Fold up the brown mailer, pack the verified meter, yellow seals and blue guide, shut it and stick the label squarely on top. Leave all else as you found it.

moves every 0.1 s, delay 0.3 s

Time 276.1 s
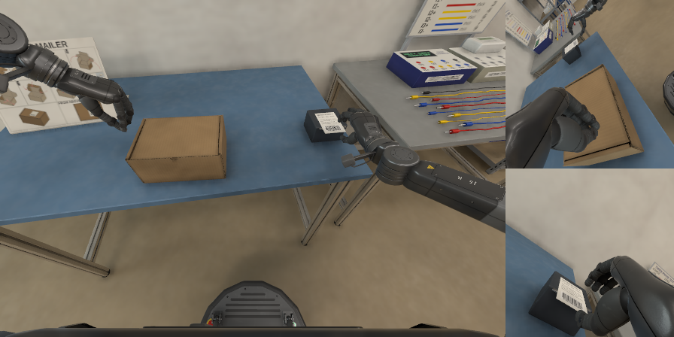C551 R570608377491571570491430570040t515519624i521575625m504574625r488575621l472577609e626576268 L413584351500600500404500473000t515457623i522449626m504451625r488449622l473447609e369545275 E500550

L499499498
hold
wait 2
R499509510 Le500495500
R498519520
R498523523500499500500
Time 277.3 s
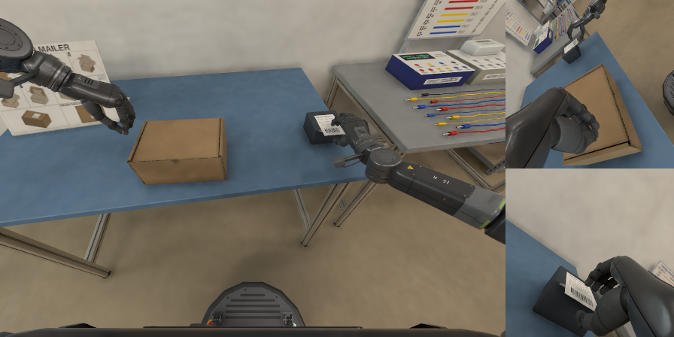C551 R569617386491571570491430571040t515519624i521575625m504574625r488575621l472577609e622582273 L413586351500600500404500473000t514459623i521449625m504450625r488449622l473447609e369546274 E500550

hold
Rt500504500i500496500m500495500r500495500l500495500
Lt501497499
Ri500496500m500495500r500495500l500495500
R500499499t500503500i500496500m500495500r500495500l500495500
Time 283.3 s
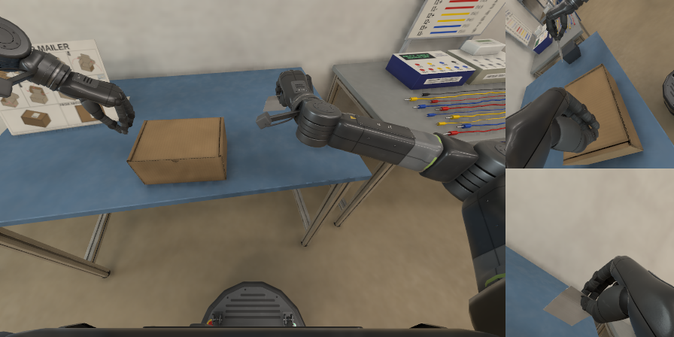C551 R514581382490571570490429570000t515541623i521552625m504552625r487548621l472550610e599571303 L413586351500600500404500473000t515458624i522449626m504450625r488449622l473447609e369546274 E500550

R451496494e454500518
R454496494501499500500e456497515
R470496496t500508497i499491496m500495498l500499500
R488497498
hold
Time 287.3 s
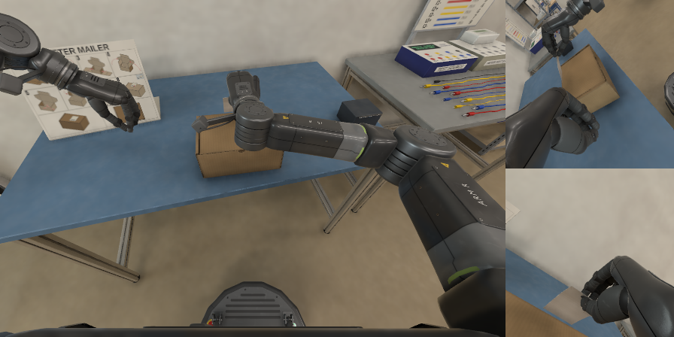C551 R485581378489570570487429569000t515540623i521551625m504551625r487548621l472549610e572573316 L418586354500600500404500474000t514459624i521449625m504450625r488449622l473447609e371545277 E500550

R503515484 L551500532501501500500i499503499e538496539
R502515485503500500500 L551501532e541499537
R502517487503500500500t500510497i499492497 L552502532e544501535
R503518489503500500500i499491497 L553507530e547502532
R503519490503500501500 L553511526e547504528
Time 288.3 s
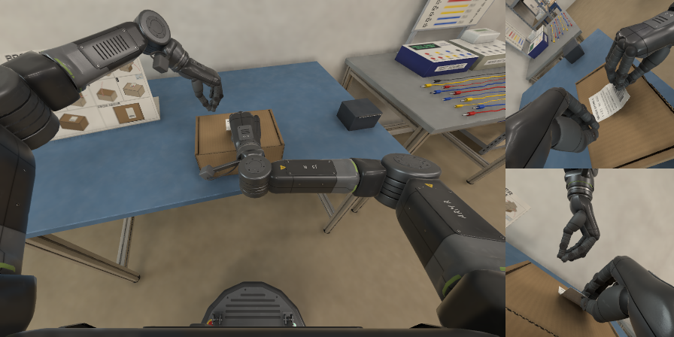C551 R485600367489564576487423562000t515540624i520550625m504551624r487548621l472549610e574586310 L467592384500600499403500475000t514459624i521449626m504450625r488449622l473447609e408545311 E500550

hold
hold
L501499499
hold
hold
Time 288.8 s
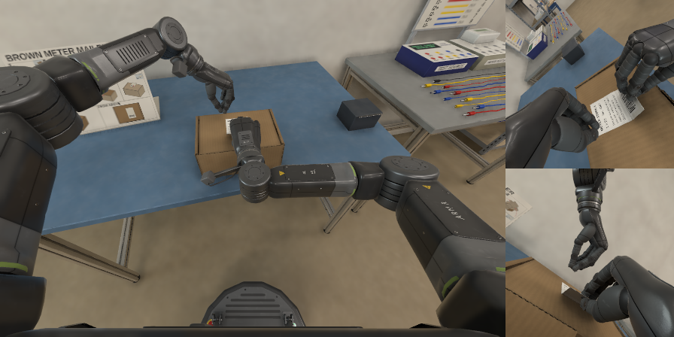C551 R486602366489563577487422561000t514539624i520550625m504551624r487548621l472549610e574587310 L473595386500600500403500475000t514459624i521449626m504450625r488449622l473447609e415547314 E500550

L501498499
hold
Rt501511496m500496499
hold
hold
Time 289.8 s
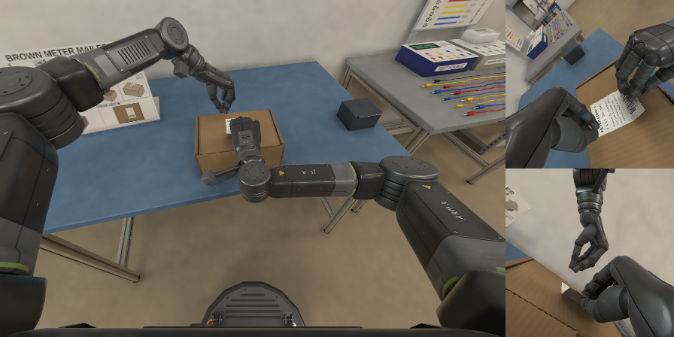C551 R486602366489563577487422562000t515539624i520550625m504551625r487548621l472549610e574587310 L474596386500600500403500475000t514459624i521449626m504450625r488449622l473447609e415547314 E500550

L509513498
L503509498
L502508499
L501507498e502502501
Lt501493498i499505499m500502500e502501501
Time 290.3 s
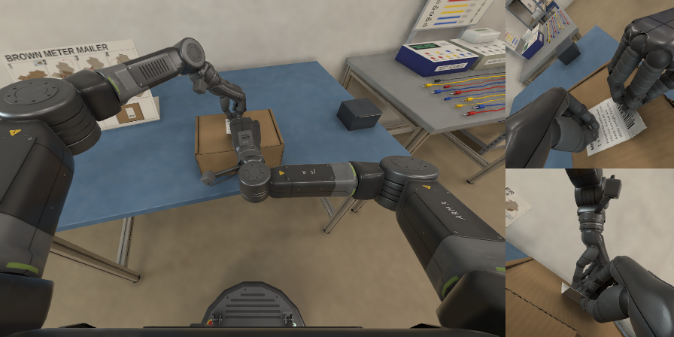C551 R485602366489563577487422562000t515540624i520550625m504551625r487548621l472549610e574587310 L482605385500600500403500475000t514459624i521449626m504450625r488449622l473447609e419551315 E500550

Lt502485494i499509496m501504498
Lt503480492i499512495m501505498
hold
Rt501507498i500494498m500498499 L501506499t503481492
Rt500502499i500498499m500499499
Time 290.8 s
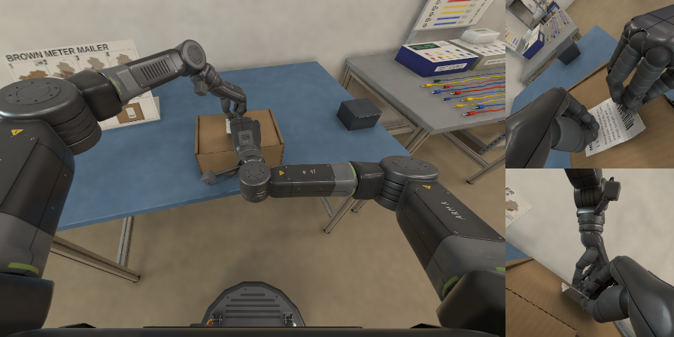C551 R486602367489563577487422562000t515540624i520551625m504550625r487548621l472549610e574587310 L482605385500600500403500475000t514458624i521450625m504451624r488449622l473447609e419551316 E500550

Rt500499500i500501500m500501500r500501500l500501500 Lt503483493i498512495m500505498r500504500l500502500
Rt500499500i500502500m500502500r500502500l500502500 Lt502488496i498509497m500504499l500504500
Rt500498500i500502500m500503500r500503500l500503500 Lt502494498i498506498m500502500
R501499499t500497500i500503500m500503500r500503500l500503500 L500506498t501496498i497505498
Rt500493500i500508500m500508500r500509500l500506500
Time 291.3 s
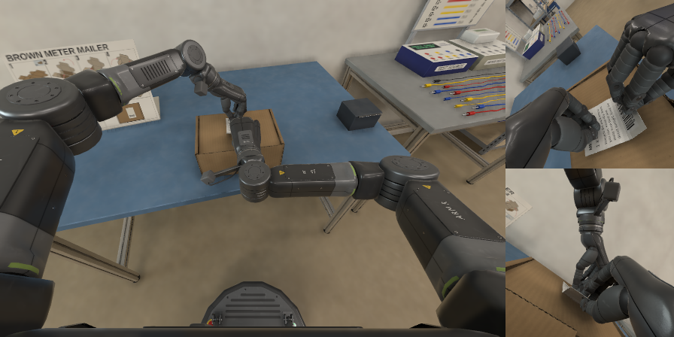C551 R485602367489563577487422562000t515538624i520552625m504551625r487548621l472549609e574587310 L482605386500600500403501475000t514457623i523452625m504452624r487451622l473448609e419551316 E500550

Rt500490500i500509500m500509500r500512501l499513500
Rt500490500r500510501l500511500
Rt500492500l500508500
Ri501501500
Rt499498500
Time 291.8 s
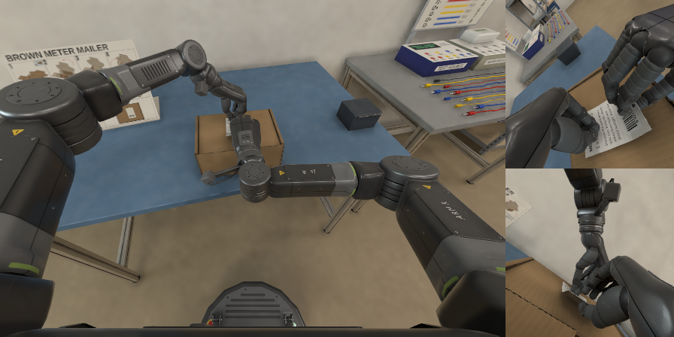C551 R485602367489563577487422562014t515531624i520560625m504560625r487560621l472560610e574587310 L482605385500600500403501475000t514459623i521452625m504453624r488453622l473451609e419551316 E500550

R500499498
R500499496t498500500
R501498495t498501500
R502498493t499504500
R502498491t500505500
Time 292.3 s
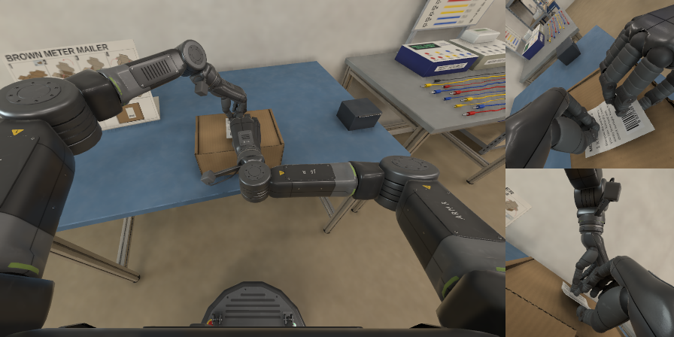C551 R486602367489563577487422561021t516526624i521562625m504562625r487562622l472565609e574587310 L482605385500600500403501475000t514459623i521452625m504453624r488453622l473451609e419551316 E500550

R502499488t501505500
R502499488
hold
R501499497
R500499499
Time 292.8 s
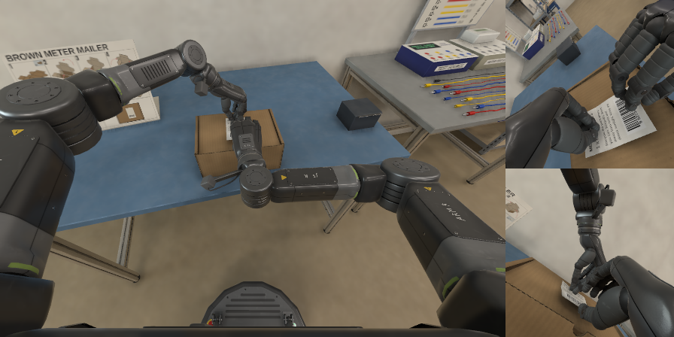C551 R486601362489563577487422561016t515531624i521562625m504562625r487562622l472565609e574588310 L482605385500600500403501475000t514459623i521452625m504453624r488453622l473451609e419551316 E500550

hold
hold
hold
R504487493499500500500
R510477487498499500500e511487502 L499505496
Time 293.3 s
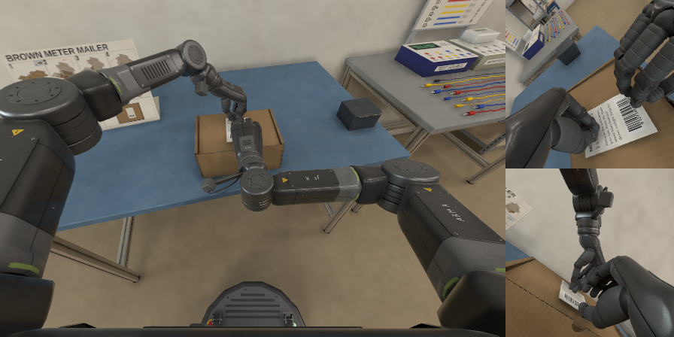C551 R486601361489563577487422562015t515532624i521562625m504562625r487562622l472565609e575588309 L482605385500600500403501475000t514459623i521452625m504453624r488453622l473451609e419551316 E500550

R525476486495498499500e528481498 L500505486
R539484491492497498500e544477491 L502506473
R548489494490496497500 L504506464
R550490495489495497500 L506506461
R549492495489495497500 L511507465
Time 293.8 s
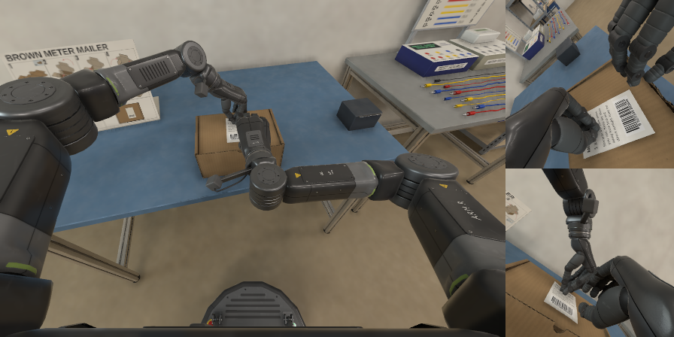C551 R493595357488566574485425565015t515532624i521562625m504562625r487563622l472565609e579584309 L483605383500600501403501475000t513459623i521452625m504453624r488453622l473451609e418551315 E500550

R549492496489495497500e552473468 L515506473
R549492496489496497500e549471465 L517505492
R550492497489496497500e544469462 L516505511t504491498i500500499m500499500r500496500l500496500
R550492497488496498500 L508504526t503490497m500499499
R549492497488495498500 L500504532t503489497i500501499m500500499e526508509
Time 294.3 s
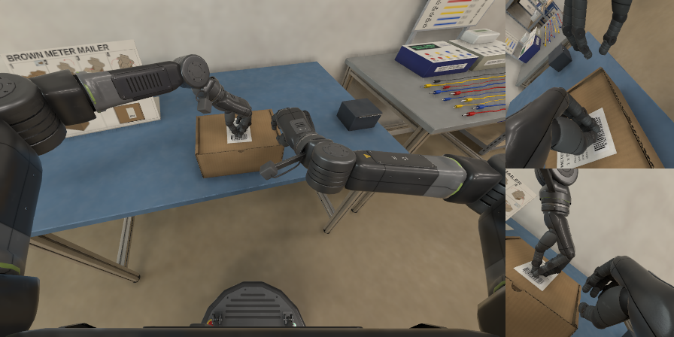C551 R516591355487579560476439575015t515532624i521562625m504562625r487563622l472565609e606573298 L487606369500600501403500475000t512461624i521454624m504453625r488453622l473451609e409548312 E500550

R548492497488495497500 L494504535t502489496i499503498
R547492497489495497500 L491504534t502490497i499505498m500502500r500504500l500502500
R548493497489496497500 L483504526t502493498i499504499l500504500
R548493497489496497500 L474504517
R547493497489495497500 L465505506i500503499m500499500r500497500l499500500
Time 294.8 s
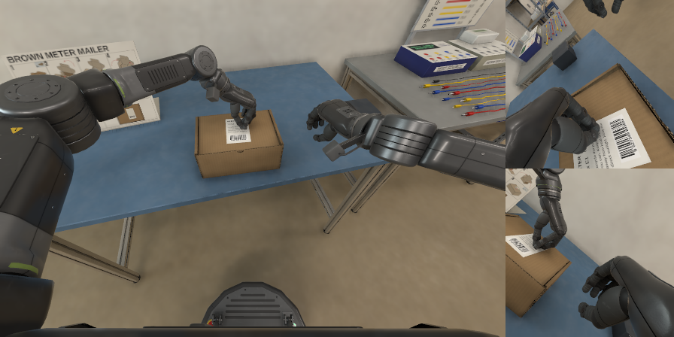C551 R540589353487590543467456583015t515532624i521562625m504562625r487563622l472565609e624560279 L489606382500600499403500475000t514460624i521453625m504451624r488449622l473447609e419550316 E500550

R542492497489495497500 L465505495t502493498m500500499l500497500
R528494497 L474506482t502492498
L487506471t502492497i499506497m500502499e466494489
L498506465t503491497m500503499e470490488
R499499499499500500500 L502506463t503490496i499507497
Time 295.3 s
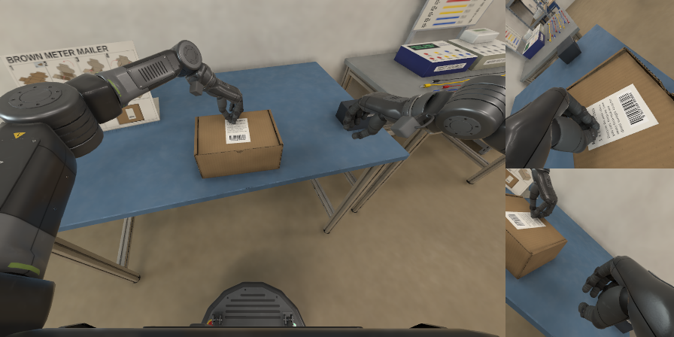C551 R562586351488596525459472587015t515532624i521562625m504562625r487563622l472565609e631555262 L478606386501600500403501475000t514457623i521450626m504450624r487450622l473449609e418553316 E500550

L504506462t504489496
L504506464t504488495i499508497m501503499
L502505475t504487495
L500505487t504486494i499508496m501504498
Lt504484494i499509496
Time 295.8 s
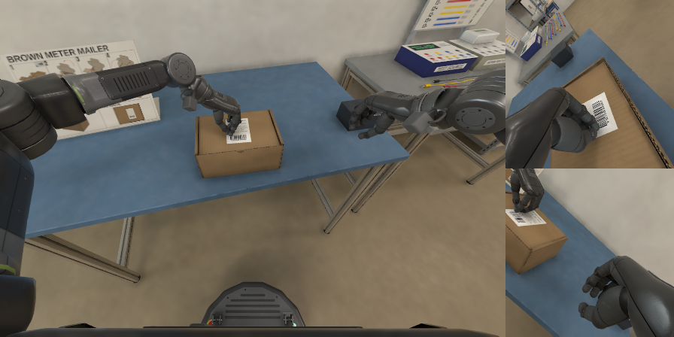C551 R564586351488597523459474587015t515532624i521562625m504562625r487563622l472565609e632554260 L478606371500600501403501475000t513457623i521451625m504451624r487449622l473448609e404549310 E500550

Lt504483493i499510496
Lm500505498
Lt504482492
hold
R498499500 Li499510495
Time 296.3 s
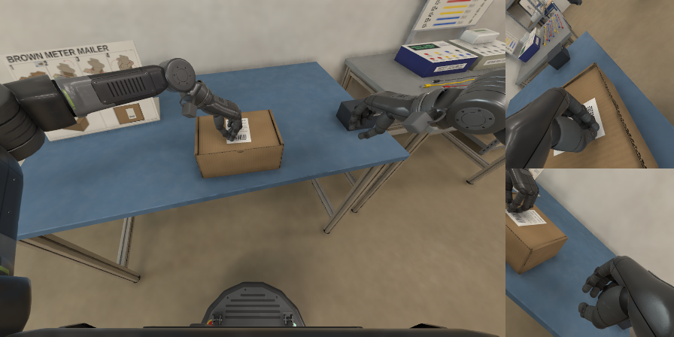C551 R564586351488597523459474587015t515532624i521562625m504562625r487563622l472565609e632554260 L479606367500600501403501475000t513456623i521451625m504450624r487449622l473448609e401548308 E500550

hold
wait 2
Rt500496500i500504500m500504500r500504500l500504500 L494484495t505483493i500510496m501504498l499499500
Rt500491500i500509500m500509500r500509500l500509500e500500501 L487467491t503497498i501498500m500492501r499489502l497490502e488482491
Rt500486500i500514500m500514500r501511500l500514500 L473459489t502524503i501474503m499471503r499473503l497475502e478479483
Rt500483500i500517500m500517500r501512500l500515500 L459470486t502541503i501463502m500460502r499464501l500461498
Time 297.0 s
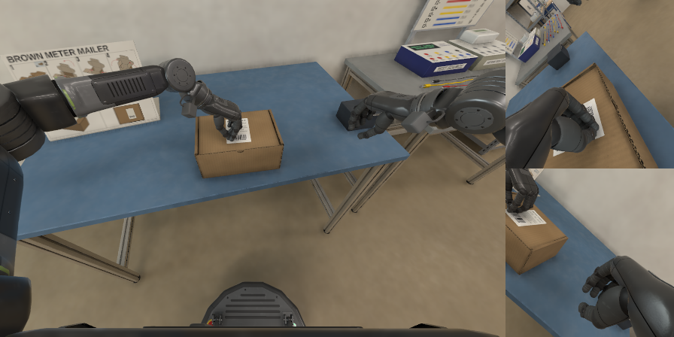C551 R564586351488597523459474587015t515532624i521562625m504562625r487563622l472565609e631554260 L479606367500600500403501475000t513456623i520450625m504451624r487449622l473448609e401548309 E500550

Rt500485500i500514500m500514500r500513500l500514500 L448481486t501543502i500463500m500469500r501473499l501472497
Rr500511500 L446488487i499477497m501484498l501483496
L445490488m500492498r501490498l502493497e470501473
Rr500503500 L446491488e471500470
L446490488500499500500l501497499e474500471
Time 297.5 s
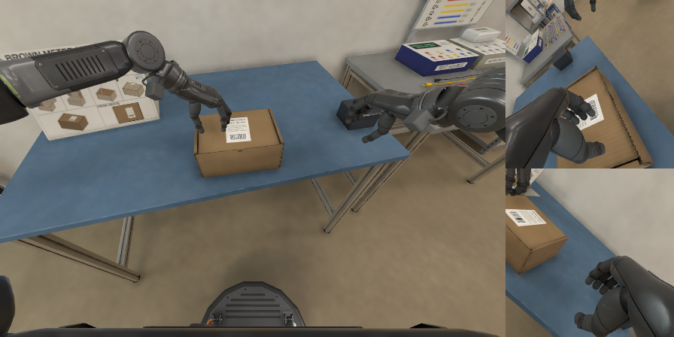C551 R564585351488597523459474587052t515514624i521580625m504581625r488578622l472583610e631554260 L465593361500600500403500475059t515489626i522416628m504414627r486415624l471412610e390542300 E500550

L446492487e476505472
L446491487m500499500e479504473
L445491487e481504473
L445491488e484503475
L449491488e486503476
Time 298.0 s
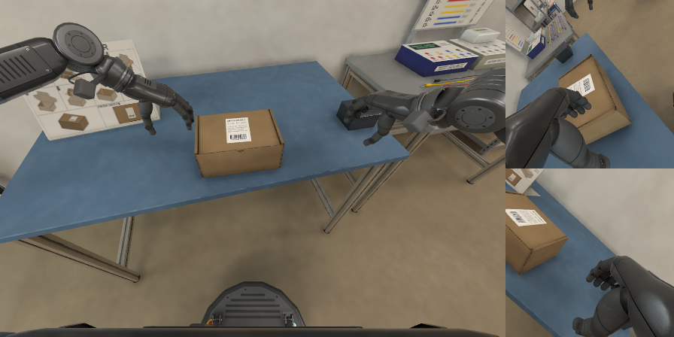C551 R564585351488597523459474587060t515509624i521584625m504584625r488584622l472587610e632554260 L439589356500600501403501474080t515501625i521406625m504406625r487406622l472404607e376543286 E500550

L467494492
L486497496
L499500499499500501500
hold
L501499500
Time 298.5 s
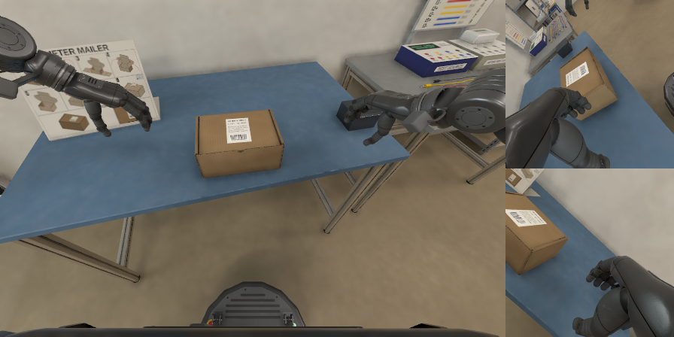C551 R564585351489597523459474587060t515509624i521584625m504584625r488584622l472587610e632554260 L415585350501600501403501474080t515501625i521406625m504406625r487406622l472404607e369545274 E500550

hold
hold
L499499500
L499499500
hold
hold
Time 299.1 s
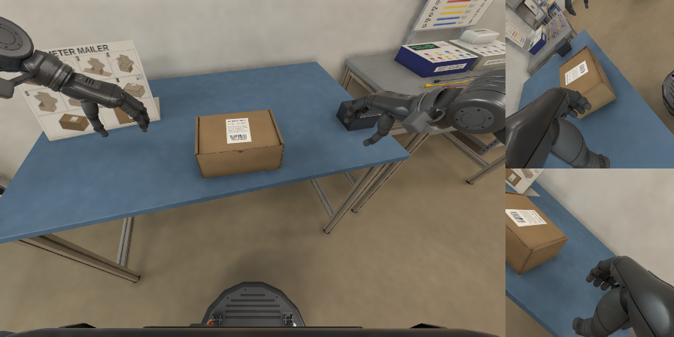C551 R564585351489597523459474587060t515509624i521584625m504584625r488584622l472587610e632554260 L415585350500600500403500474080t515501625i521406625m504406625r487406622l472404607e369545274 E500550

hold
hold
hold
hold
hold
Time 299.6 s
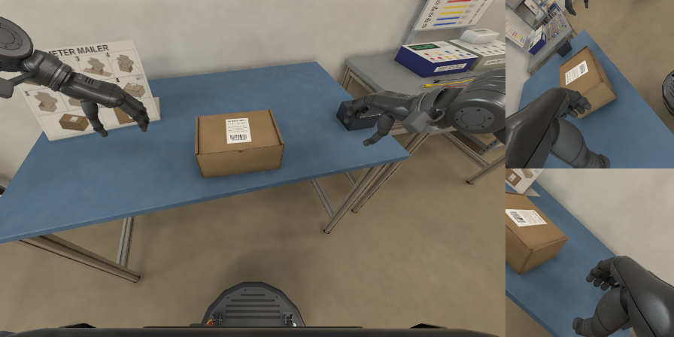C551 R564585351489597523459474587060t515509624i521584625m504584625r488584622l472587610e632554260 L414585350500600500403500474080t515501625i521406625m504406625r487406622l472404607e369545274 E500550

hold
hold
hold
hold
hold
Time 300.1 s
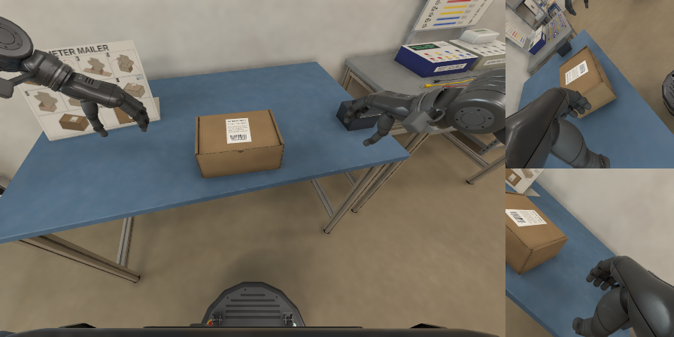C551 R564585351489597523459474587060t515509624i521584625m504584625r488584622l472587610e632554260 L414585350500600500403500474080t515501625i521406625m504406625r487406622l472404607e369545274 E500550

done
